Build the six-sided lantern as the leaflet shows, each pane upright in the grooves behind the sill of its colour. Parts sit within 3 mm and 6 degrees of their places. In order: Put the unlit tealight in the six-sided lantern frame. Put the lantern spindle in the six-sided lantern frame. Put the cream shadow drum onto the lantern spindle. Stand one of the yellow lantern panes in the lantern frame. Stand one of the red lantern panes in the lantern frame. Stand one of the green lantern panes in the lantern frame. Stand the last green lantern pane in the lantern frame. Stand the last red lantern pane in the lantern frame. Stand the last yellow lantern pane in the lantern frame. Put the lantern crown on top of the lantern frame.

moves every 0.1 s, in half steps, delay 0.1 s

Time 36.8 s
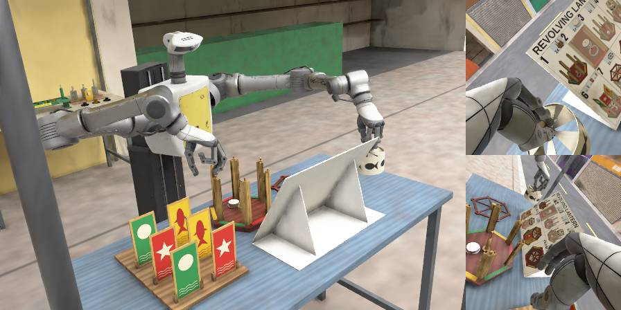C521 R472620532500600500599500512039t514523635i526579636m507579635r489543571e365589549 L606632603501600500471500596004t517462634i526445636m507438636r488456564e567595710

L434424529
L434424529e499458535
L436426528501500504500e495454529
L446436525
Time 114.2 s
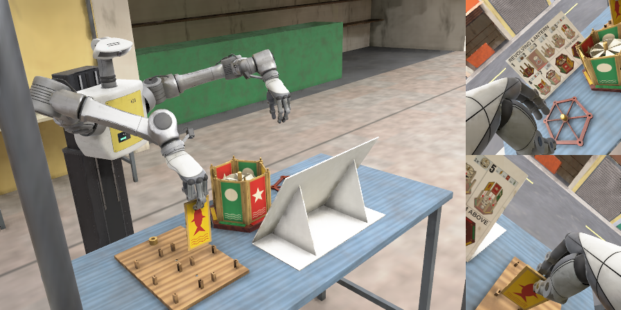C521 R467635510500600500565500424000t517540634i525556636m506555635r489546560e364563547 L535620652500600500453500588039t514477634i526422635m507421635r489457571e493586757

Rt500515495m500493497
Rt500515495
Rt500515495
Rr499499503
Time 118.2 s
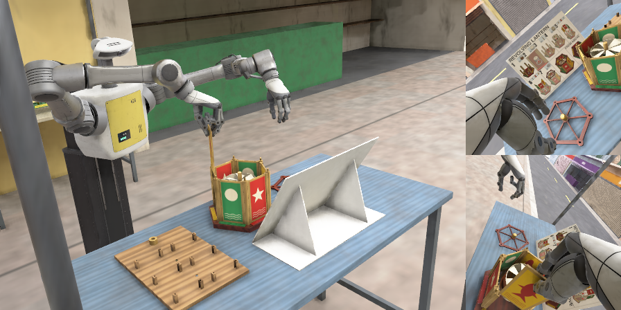C521 R475605573503600501598496522000t517540634i525556636m507555636r488544564e362553552 L535620652500600500453500588039t514477634i526422635m507421635r489457571e493586757

R500508500
R500508500
R500508500
hold
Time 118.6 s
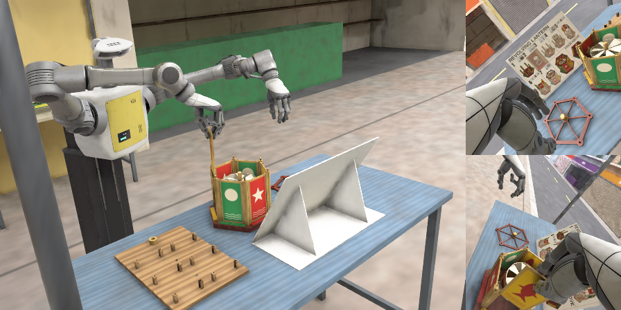C521 R476608573503600501598497522000t517540634i525556636m507555636r488544564e362554552 L535620652500600500453500588039t514477634i526422635m507421635r489457571e493586757

R498500502
R498498502
hold
R498502500
R496524503500500498500
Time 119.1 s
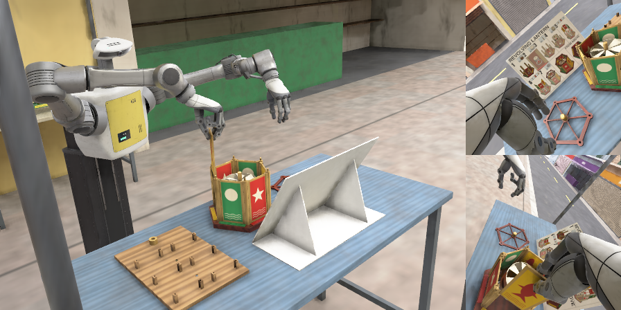C521 R476608573503600501598497522000t517540634i525556636m507555636r488544564e362554552 L535620652500600500453500588039t514477634i526422635m507421635r489457571e493586757

R493550503499498496500e503512493
R494576501e509518492
R496590501
R498596500
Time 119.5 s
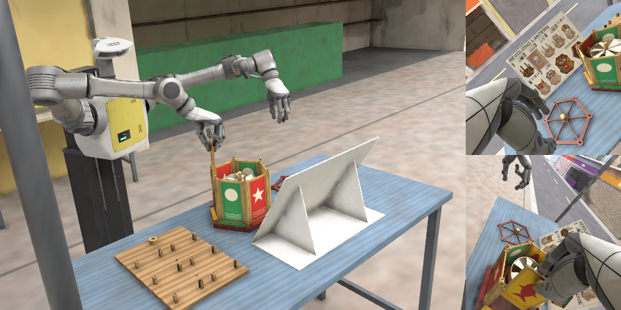C521 R476620573505600501597495523000t517540634i525556636m507555636r488544564e362556551 L535620652500600500453500588039t514477634i526422635m507421635r489457571e493587757

R496594503
R496580503
R496560503e519520494
R496532503
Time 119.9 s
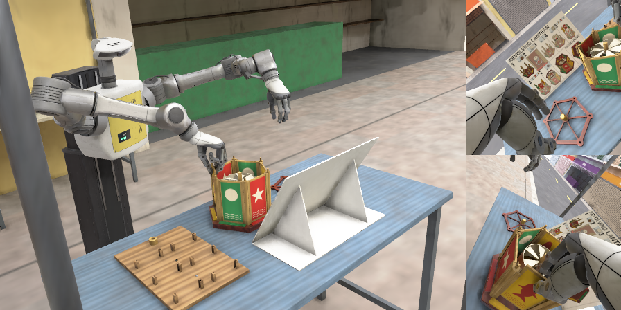C521 R475641573505600501597495523000t517540634i525556636m507555636r488544564e366564548 L535620652500600500453500588039t514477634i526422635m507421635r489457571e493586757

R498508502
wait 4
R498498500
hold
hold
R498504500t502511497i499494498m499495498r500499501 L506520489t500501500i500499500m500499500
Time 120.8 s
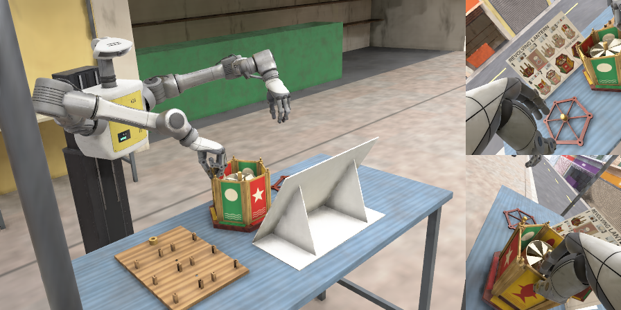C521 R475642573505600501597495523000t517540634i525556636m507555636r488544564e366564548 L535620652500600500453500588039t514477634i526422635m507421635r489457571e493586757

R498510500t501504499i500498499m500498499r500499500 L516544475t500503500i500497500m500497500
R500512500t500499500i500501500m501500500r500501500 L521564461500502500500
R498508502m500501500r500501499 L524574455
R498502502i499501500 L526578454
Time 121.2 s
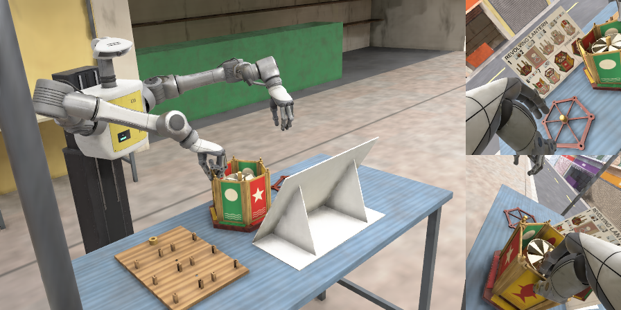C521 R476644573505600501597495523002t517539635i526557636m507556636r488544564e367565547 L539631646499600500454500589045t514479634i526419635m507418635r489457571e496594749

R498494502t500500499m500501500 L526578454500502498500
R496472503t500497500i500503500m500503500 L526578454e505542442
R496446499t499493499i500508499m500508499r500500502 L526578454498502498500e505542440
R484430483498502502500t499491500i500511500m500511499r501499505 L526576454498502498500
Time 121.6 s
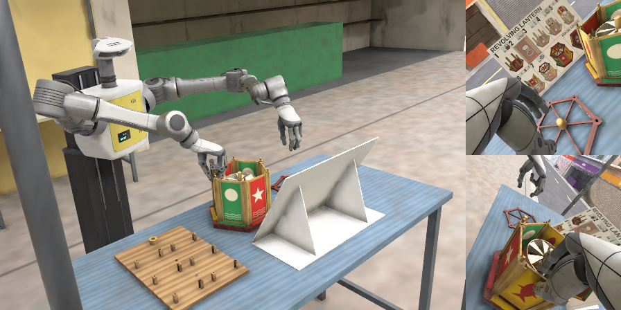C521 R475641573505600501597495523006t516537634i525560636m507559636r488544564e365563548 L545648636499600501455499589045t514480634i526419635m507418635r489457571e497602737

R472430461498504502500t498491500i500512500m500512500r501499506 L524574457500502498500
R462444440500504502500t498491500i501511500m500512500r501500504 L519564462
R453460423500504502500t499491500i501509500m500510500r500500502 L515550471
R448472418501506504500t499495500r500500501 L507526484
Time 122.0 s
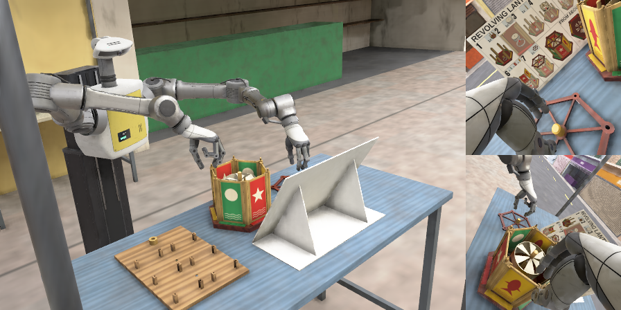C521 R469628563504600500598496520032t514525634i525574635m507574635r489543570e354561547 L550663627499600501456499590045t514480634i526419635m507418635r489457571e496611725

R448476418499506504500t500498500i500503500r500500501e456508496
R448480418499506504500t500501500e463508499
R448482418499506504500e465512497
R448482418498506502500e471512495
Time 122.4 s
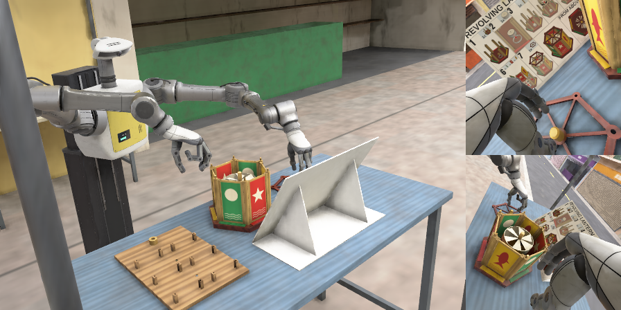C521 R458623544502600500599498516040t514522634i526579635m507579635r489543571e344563546 L551665625500600500456500590045t514480634i526419635m507418635r489457571e496612725

R450484420498506502500e475508497
R457486433501504504500
R468488449501504504500
R483492473
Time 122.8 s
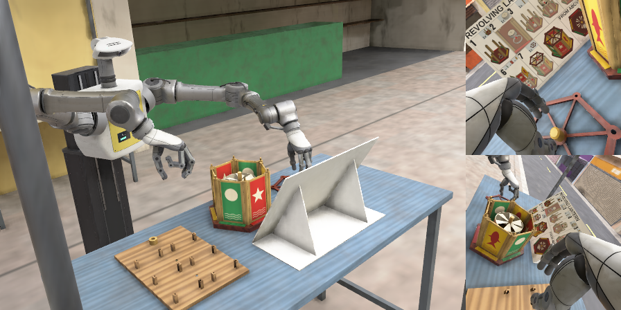C521 R448621528501600501599499513039t514523634i526579635m507579635r489543571e338565545 L551665625500600500456500590045t514480634i526419635m507418635r489457571e496612725

hold
hold
R499498504
hold
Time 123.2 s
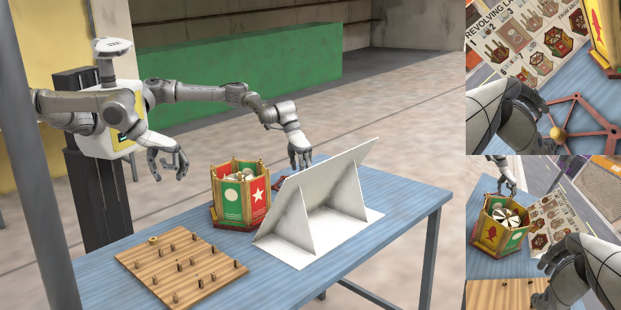C521 R447620526500600501599500512039t514523634i526579635m507579635r489543571e338565545 L551665625500600500456500590045t514480634i526419635m507418635r489457571e496612725

hold
L500498500
hold
R499498504
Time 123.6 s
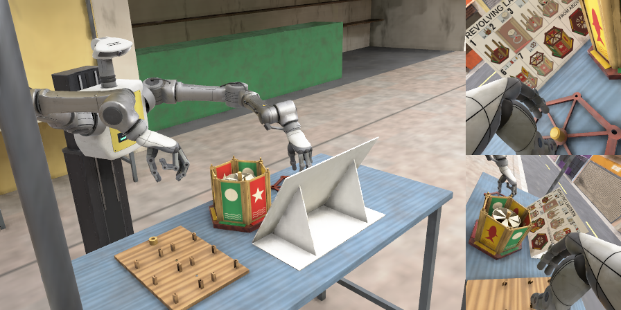C521 R447620526500600501599500512039t514523634i526579635m507579635r489543571e337565545 L551665625500600500456500590045t514480634i526419635m507418635r489457571e496612724

hold
R499496504
hold
L499508504t501495500i500504500m500504500
L499528506t501494500i500505500m500505500
L497542507t501494500i500505500m500505500
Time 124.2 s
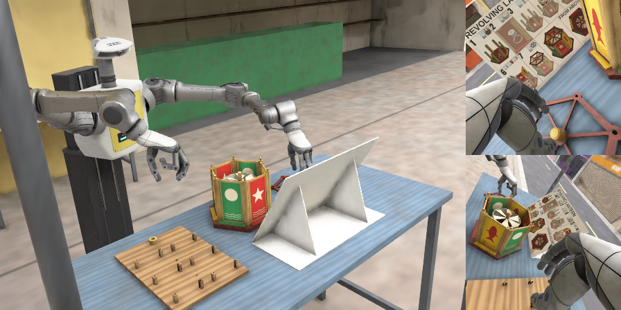C521 R447620526500600501599500512039t514523634i526579635m507579635r489543571e337565545 L551667625500600500456500590040t514477634i526421635m507420635r489457571e496613724

L497546505t501495500i500505500m500505500
L498536502t501496500i500505500m500505500e495518493
L498522502t501496500i500505500m500505500e498512488
L498506502t501496500i500505500m500505500e497504494
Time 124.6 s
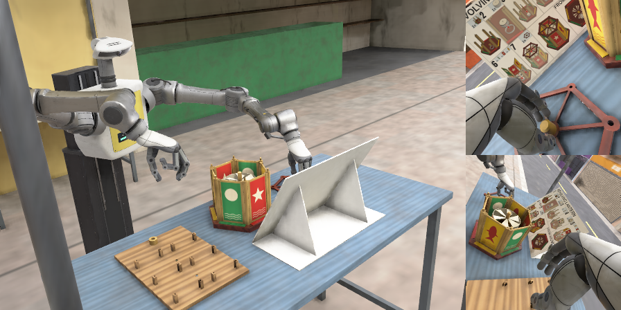C521 R447620526500600500599500512039t514523634i526579635m507579635r489543571e337566545 L551676626500600500456500590028t515471634i526427635m507427635r489457571e495617724

L496502503t501496500i500505500m500505500
L498498502t501496500i500506500m500505500
Lt501496500i500506500m500506500
Lt500500499i499506500m500506500
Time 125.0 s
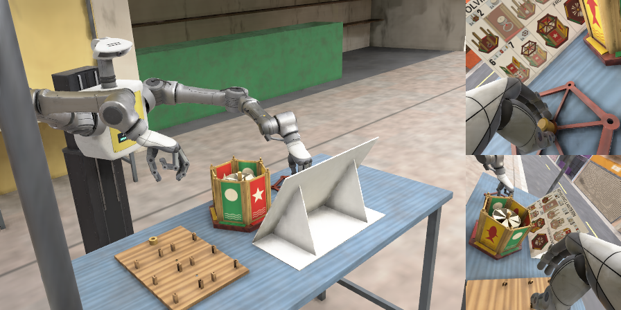C521 R447620526500600501599500512039t514523634i526579635m507579635r489543571e337566545 L551677626500600500456500590017t516467634i526434636m507433636r489457571e495617724

Lt500497499i499502499m500502499
L498494502t501489497i499503498m499503498r500500498
L498486502t502481495i499505498m499505497r500500497
L498478502t502481494i499508497m499507496r500500497
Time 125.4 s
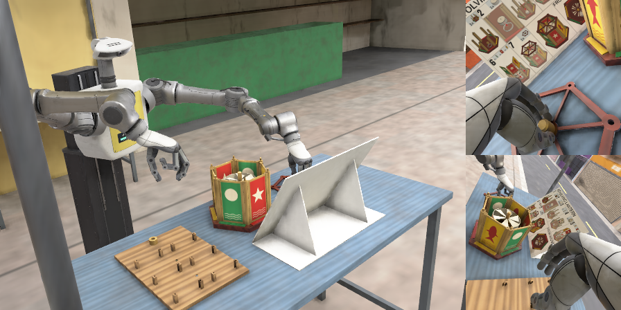C521 R447620526500600501599500512039t514523634i526579635m507579635r489543571e337566545 L551676625500600500456500590015t516466634i526435635m507434636r489457570e495617724

L498474502t501483495i498509497m500508496r500500497
L498476502t501484495m500509496r500500497
Lt501484495r500500497
Lt501484495r500499497
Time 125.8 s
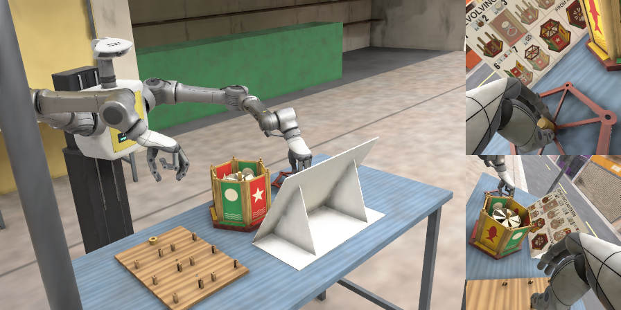C521 R447620526500600501599500512039t514523634i526579635m507579635r489543571e337566545 L551672625500600500456500590013t516464634i526435635m507434635r489457566e496615724

L499498504t501484495r500499497
Lt501484495r500499497
Lr499502502
Lr499501502
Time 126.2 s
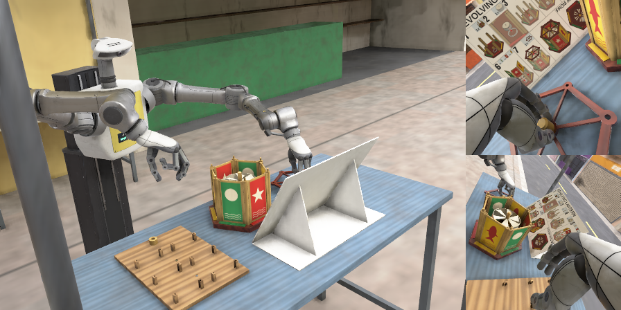C521 R447620526500600501599500512039t514523634i526579635m507579635r489543571e337566545 L551672626500600500456500590013t516465634i526435635m506434635r489456562e496615724

Lr499501502
Lr500501502
hold
Lr500502501
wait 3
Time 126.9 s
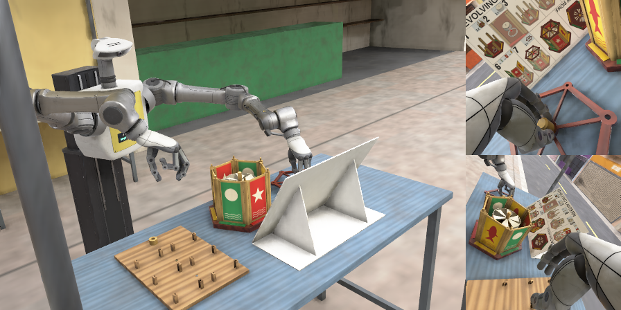C521 R447620526500600501599500512039t514523634i526579635m507579635r489543571e337566545 L551672626500600500456500590013t516465634i526435635m506434635r488459566e496615724

hold
L498470502
L498440502
L498412502
L496400503e501448494
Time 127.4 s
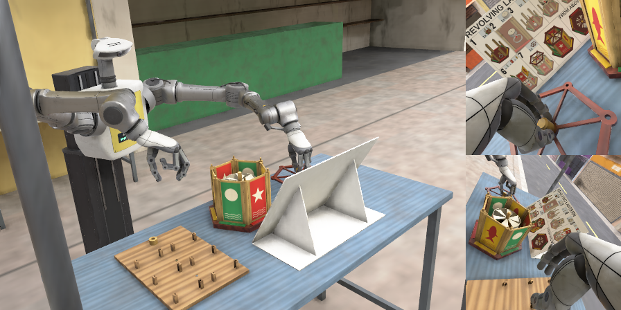C521 R447620526500600501599500512039t514523634i526579635m507579635r489543571e337566545 L551661626500600500456500590013t516465634i526435635m506434635r488459566e496609725

L493394497500502500500e498442488
L488396492500504500500e495446485
L472404481500506500500e495454476
L457412466498510500500e494458469
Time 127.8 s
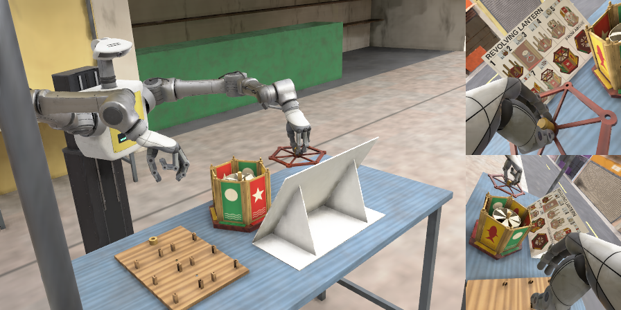C521 R447620526500600501599500512039t514523634i526579635m507579635r489543571e337566545 L549639623500600500458500591013t516465634i526435635m506434635r488459566e496597724

L440432452498514500500e492470461
L432446444500514500500e488474458
L425458439500516500500
L423466437498518502500
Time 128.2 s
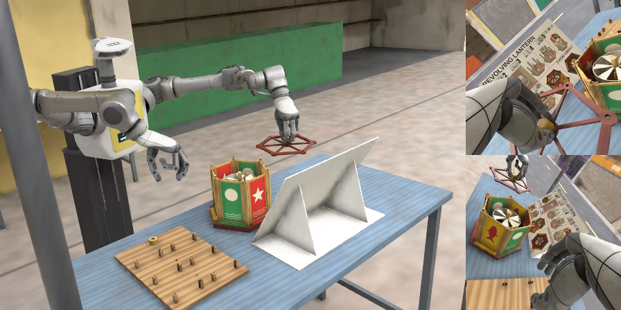C521 R447620526500600501599500512039t514523634i526579635m507579635r489543571e337566545 L535627611500600499468501595013t516465634i526435635m506434635r488459566e494591716

L421474438498518502500
L423476437498516500500
L421478436498518500500e479486445
L421478436498518500500
